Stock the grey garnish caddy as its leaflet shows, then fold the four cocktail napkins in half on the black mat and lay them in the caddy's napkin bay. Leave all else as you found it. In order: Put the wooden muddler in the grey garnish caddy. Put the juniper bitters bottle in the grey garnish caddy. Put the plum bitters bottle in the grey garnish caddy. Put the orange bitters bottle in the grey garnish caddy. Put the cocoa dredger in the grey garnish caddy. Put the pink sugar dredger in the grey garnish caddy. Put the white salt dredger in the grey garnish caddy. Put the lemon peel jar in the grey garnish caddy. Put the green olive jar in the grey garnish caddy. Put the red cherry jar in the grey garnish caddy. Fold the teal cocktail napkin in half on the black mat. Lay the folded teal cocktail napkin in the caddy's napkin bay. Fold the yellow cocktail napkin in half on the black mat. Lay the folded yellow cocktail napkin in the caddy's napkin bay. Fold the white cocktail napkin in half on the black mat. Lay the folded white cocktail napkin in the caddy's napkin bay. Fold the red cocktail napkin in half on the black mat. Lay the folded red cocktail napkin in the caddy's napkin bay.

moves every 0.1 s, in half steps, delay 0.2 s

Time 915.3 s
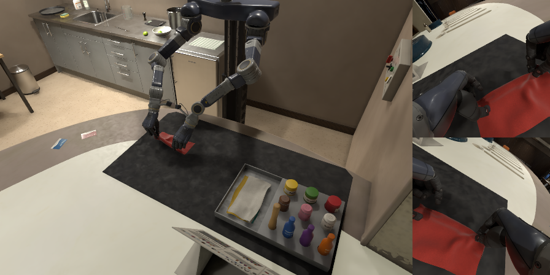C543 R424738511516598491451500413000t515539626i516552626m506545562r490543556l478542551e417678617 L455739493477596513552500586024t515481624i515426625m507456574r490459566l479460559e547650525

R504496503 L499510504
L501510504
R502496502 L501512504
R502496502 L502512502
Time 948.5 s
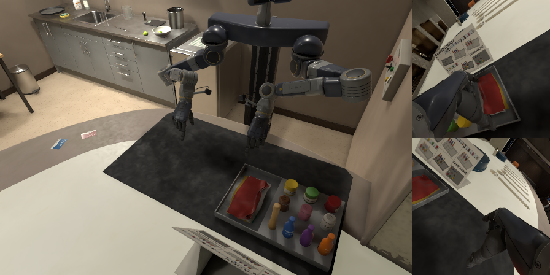C543 R473695472505600496466498406070t515488623i515601625m506544574r490540566l478540559e442673562 L543695445494600500538502593072t515513623i515394624m506456574r490460566l478461560e625620439

hold
hold
hold
hold
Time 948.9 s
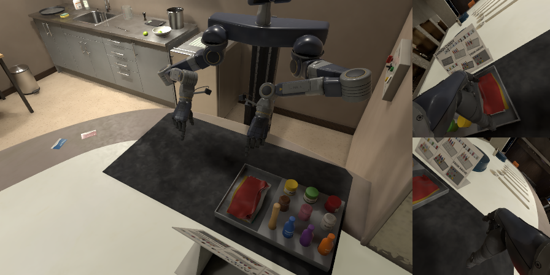C543 R473695472505600496466498406070t515488623i515601625m506544574r490540566l478540559e442673562 L543695445494600500538502593072t515513623i515394624m506456574r490460566l478461560e625620439

hold
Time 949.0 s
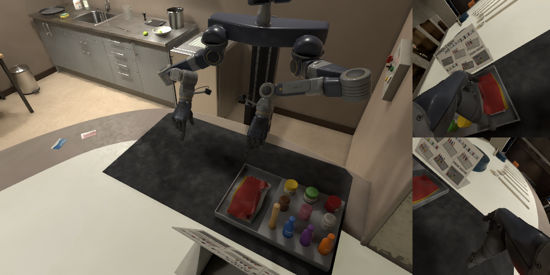C543 R473695472505600496466498406070t515488623i515601625m506544574r490540566l478540559e442673562 L543695445494600500538502593072t515513623i515394624m506456574r490460566l478461560e625620439

hold
hold
hold
hold
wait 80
done
